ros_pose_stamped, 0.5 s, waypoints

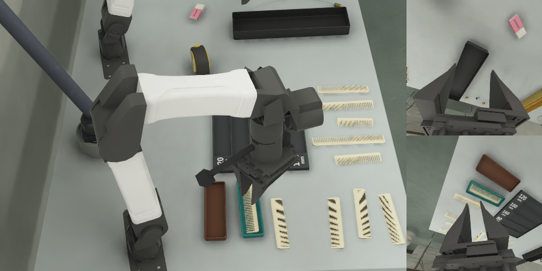R 273 -306 119, 0 -2 -100, -50 86 -1, 25. L 398 293 127, 0 -2 -100, -5 100 -2, 75. Camera 116 -976 1110, 8 64 -76, 98 -19 -6
right_pose: {position: {x: 0.2735, y: -0.3058, z: 0.1194}, orientation: {x: 0.260, y: -0.966, z: 0.007, w: 0.003}}
right_gripper: {position: 0.0249}
left_pose: {position: {x: 0.3977, y: 0.2933, z: 0.1269}, orientation: {x: -0.024, y: 1.000, z: -0.012, w: 0.002}}
left_gripper: {position: 0.0750}

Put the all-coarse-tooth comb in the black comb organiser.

right_pose: {position: {x: 0.2868, y: -0.2689, z: 0.0633}, orientation: {x: 0.548, y: -0.836, z: 0.007, w: -0.002}}
